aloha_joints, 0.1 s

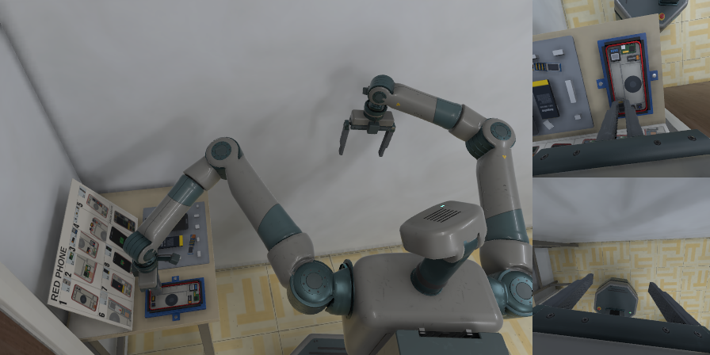R joints 107 10 -87 80 -75 98 -108, 618 23 289, 0 0 -100, 0 -100 0, 128. L joints 100 28 104 115 90 69 138, 204 689 42, 0 0 -100, -98 -18 0, 15. Torso joints 643. Base. Camera -321 378 1225, 65 -2 -76, 2 -100 4
[1.747, 0.492, 1.821, 2.013, 1.572, 1.205, 2.407, 0.12, 1.863, 0.179, -1.520, 1.402, -1.304, 1.716, -1.892, 1.00, 0.643, 0.000, 0.000, 0.000]

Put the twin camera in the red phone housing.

[1.744, 0.495, 1.826, 2.010, 1.575, 1.203, 2.407, 0.08, 1.863, 0.180, -1.520, 1.403, -1.304, 1.716, -1.891, 1.00, 0.643, 0.000, 0.000, 0.000]
